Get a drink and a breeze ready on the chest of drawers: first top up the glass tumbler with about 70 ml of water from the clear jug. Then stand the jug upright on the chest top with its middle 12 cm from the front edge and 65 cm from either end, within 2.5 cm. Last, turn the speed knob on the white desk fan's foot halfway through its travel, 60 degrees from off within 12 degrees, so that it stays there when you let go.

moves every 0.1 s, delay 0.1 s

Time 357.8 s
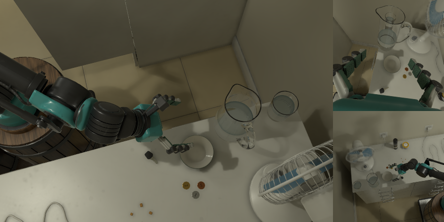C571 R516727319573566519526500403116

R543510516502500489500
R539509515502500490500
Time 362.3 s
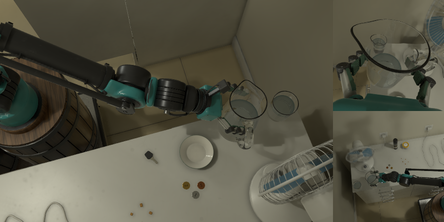C571 R559736330586551497498497400104

R504487497496518501500
R505487498495517501500
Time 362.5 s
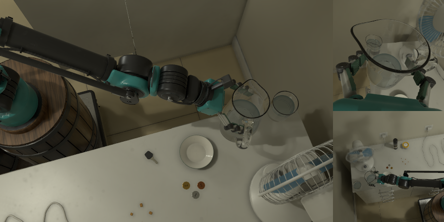C571 R560734329584551484484495401104

R505489498493516502500
R504490498492515504500
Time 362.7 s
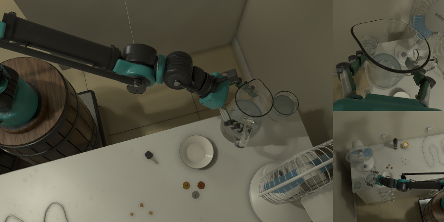C571 R561733329581551471471491405104

R504490497491514505500
R505491497489514505500
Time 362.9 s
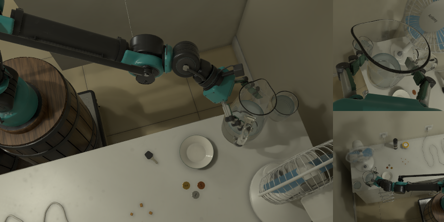C571 R563732328575552458461484409104

R505492497488513506500
R505493498488511508500
